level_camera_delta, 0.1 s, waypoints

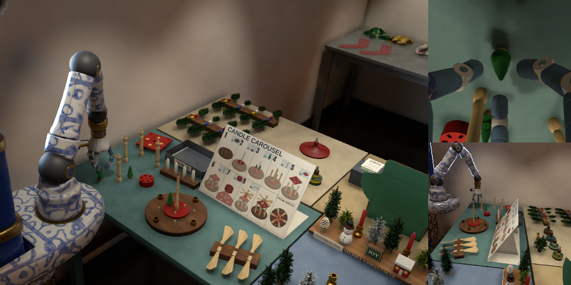R -374 1124 1635, 0 100 0, 5 0 100, 38, tips 0 -26 146, 23 14 146, -24 14 146. Base. Camera 1937, 4 51 86, 100 -9 0

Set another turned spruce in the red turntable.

R500517500500500500491t500505500i496498500m504497500 B501501500
